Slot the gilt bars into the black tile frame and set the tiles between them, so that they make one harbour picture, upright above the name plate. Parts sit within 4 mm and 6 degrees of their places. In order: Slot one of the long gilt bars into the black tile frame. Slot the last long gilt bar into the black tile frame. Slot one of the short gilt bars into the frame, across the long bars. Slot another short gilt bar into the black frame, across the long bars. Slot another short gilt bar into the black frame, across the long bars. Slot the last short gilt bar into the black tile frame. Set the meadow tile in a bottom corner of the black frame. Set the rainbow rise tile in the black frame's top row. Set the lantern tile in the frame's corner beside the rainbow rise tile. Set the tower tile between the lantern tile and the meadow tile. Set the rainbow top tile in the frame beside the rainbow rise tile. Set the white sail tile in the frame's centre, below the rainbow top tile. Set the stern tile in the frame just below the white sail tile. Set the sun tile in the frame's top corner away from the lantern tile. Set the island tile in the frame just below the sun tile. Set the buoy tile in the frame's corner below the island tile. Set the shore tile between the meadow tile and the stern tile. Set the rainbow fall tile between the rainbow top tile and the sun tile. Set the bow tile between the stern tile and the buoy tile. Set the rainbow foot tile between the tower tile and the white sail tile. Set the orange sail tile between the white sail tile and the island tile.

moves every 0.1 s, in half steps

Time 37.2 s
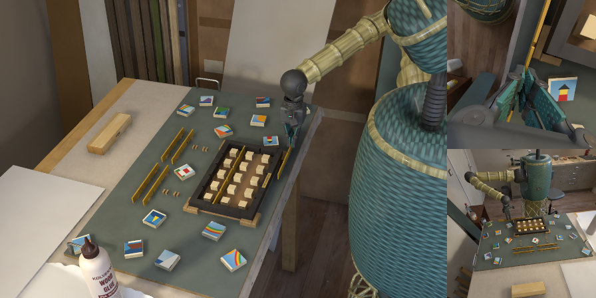C539 R537780594499600500407499537003e641691646

R482448484
R464456467e441428500
R448472452e402408496
R435488441e378402490
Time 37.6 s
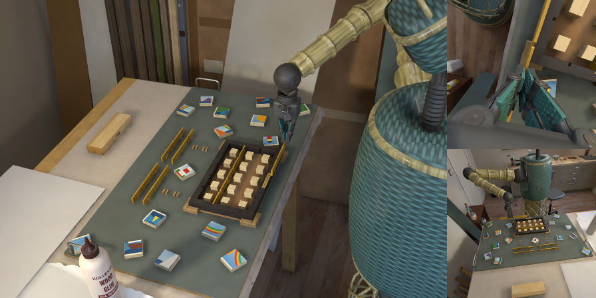C539 R531771589500600500407499537003e628676646

R429496437e366414482
R424500434e363430476
R417500425e356442469
R416502424e359458464
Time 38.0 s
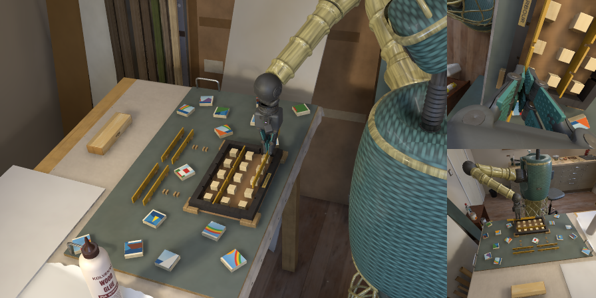C539 R513770573500600501407500537003e596659640

R421500430e379468462
R436500444e406478465
R457502460e437490476
R475506476
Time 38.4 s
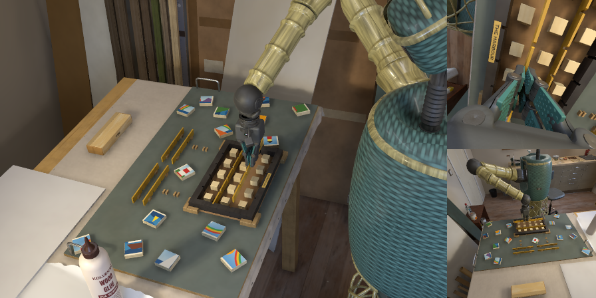C539 R499770560500600500407500536003e574653632

R488512490
R497514498
hold
hold
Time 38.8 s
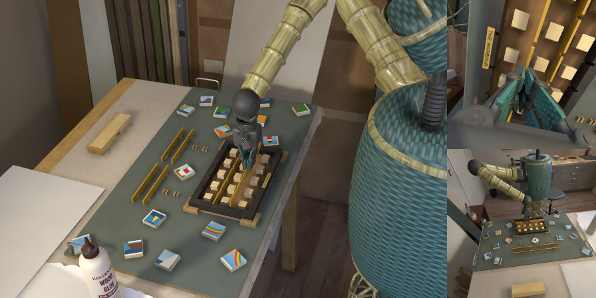C539 R497772559499600500407500536003e571654632

hold
R500504500
R500508500
R500508500
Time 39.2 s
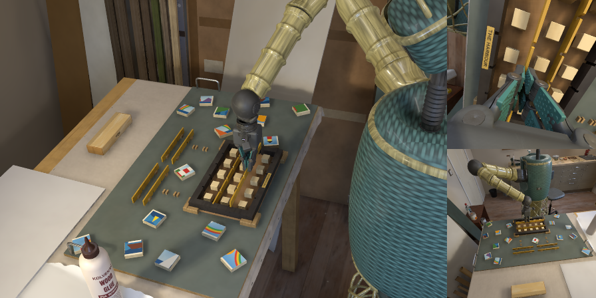C539 R497773559499600500407500536003e571654632

R500504500
R497502501
hold
R496502502
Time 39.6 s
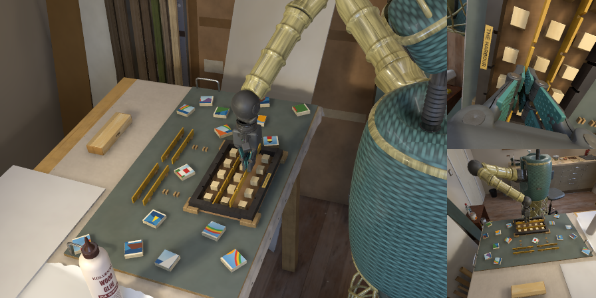C539 R497774559499600499407500536003e571654632

R496500502
R496500500
R498500496
hold
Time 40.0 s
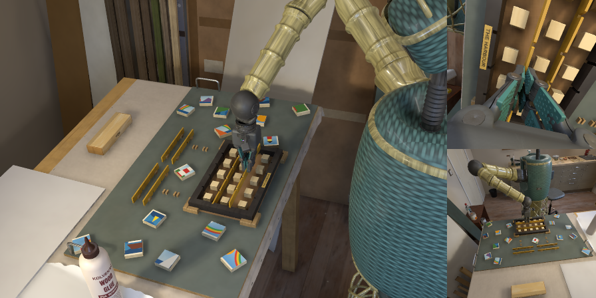C539 R497774559500600500407500536003e570654631

R502500497
hold
R503500499
hold
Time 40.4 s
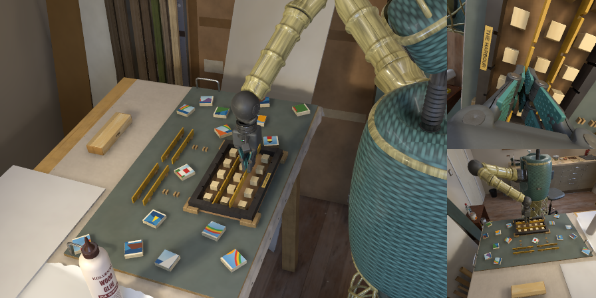C539 R497774559499600500407499536003e570654631

hold
hold
R500504500
R500508500
R498510499
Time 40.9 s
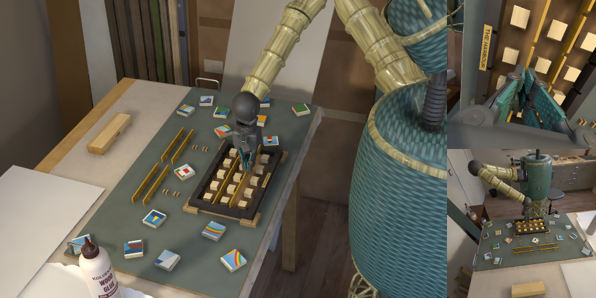C539 R497775559499600500407500536003e570654631

R498510499
R501512498e496510502
R501510498e496510502
R500510500e496508502
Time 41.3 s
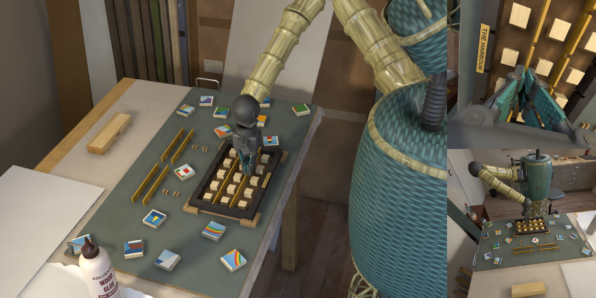C539 R497778559499600500407500536003e568656631

R500510500
R500508500
R501504498
R501502498
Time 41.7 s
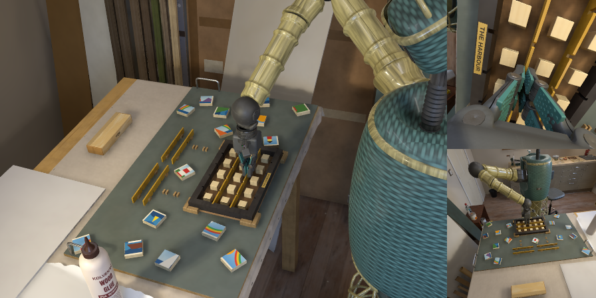C539 R497779559499600500407499536003e568657632

R501502498500500500510
R498502499500500500503
hold
hold
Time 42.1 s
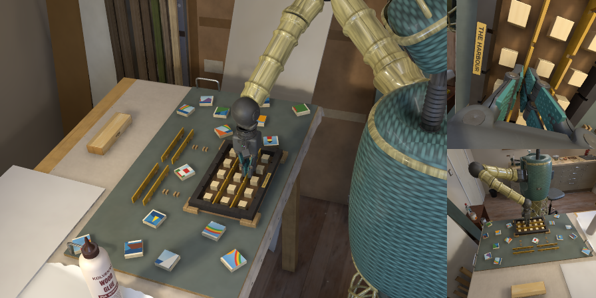C539 R497780559499600500407500536008e567657631

hold
hold
hold
hold
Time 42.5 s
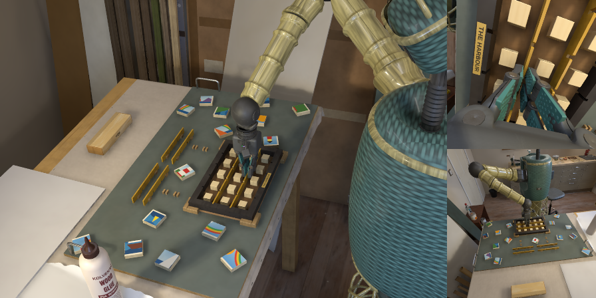C539 R497780559499600500407499536008e567657631

R501488498
R500476500500500500514
R498462499
R491458499e514488500
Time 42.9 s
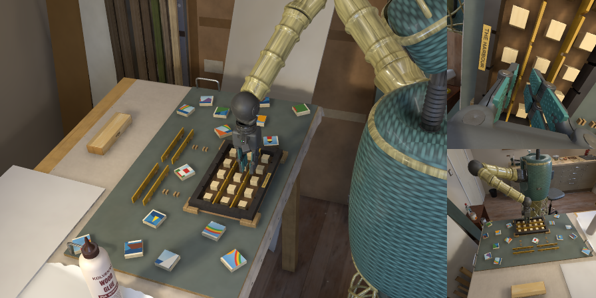C539 R497775559499600500407499536022e570654631

R471472498
R446490498
R417498496
R393500495e424506467
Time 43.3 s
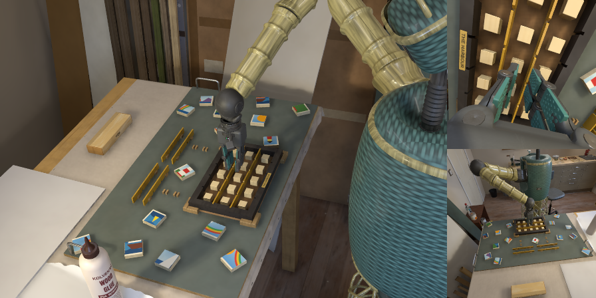C539 R485771559500600500407500536022e563653628

R377500494e416514464
R370500494e413516458
R368500493e416522457
R368500493e417526456
